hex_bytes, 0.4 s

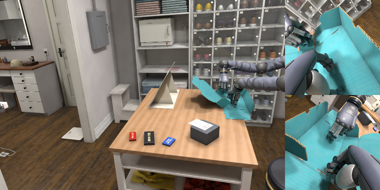R 629 628 1622, 3 100 -1, -25 0 -97, 0, tips 15 39 124, 26 49 125, 4 53 124, -13 54 122, -28 53 110. L 624 665 1437, -10 99 3, -17 1 -98, 49, tips 15 -15 124, 23 -80 125, 7 -77 125, -10 -41 61, -22 -40 55. Base. Camera 1523, -3 36 93, 100 7 0

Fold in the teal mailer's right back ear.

81C81D8177F57CC858FFF8008008008008008007FE7F48048057F27F4800800800800800800800800800A62800800800800800800800800800800800800800800800800800800
